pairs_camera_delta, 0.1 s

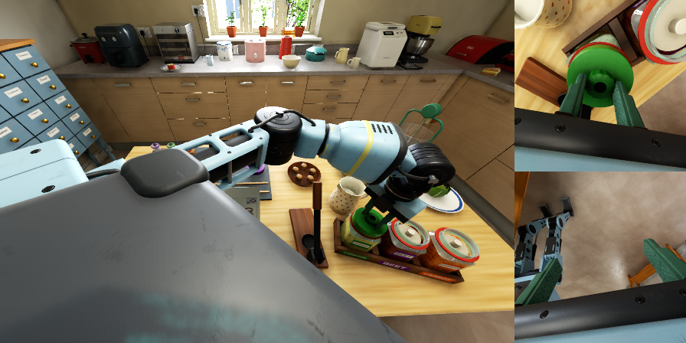R 503 337 49, -15 80 58, 74 48 -46, 110. L 338 132 498, -1 70 72, 47 63 -61, 36. Base. Head 42 46. Camera 620, 0 -69 -72

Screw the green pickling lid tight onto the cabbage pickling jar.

R: position x=+0 y=+0 z=+0 | L: rotation rx=+0.0 ry=+0.7 rz=+0.7 grip=+13 | base forward=+0 left=+0 turn_left=+0.0 | head pan=-0.1 tilt=+0.0
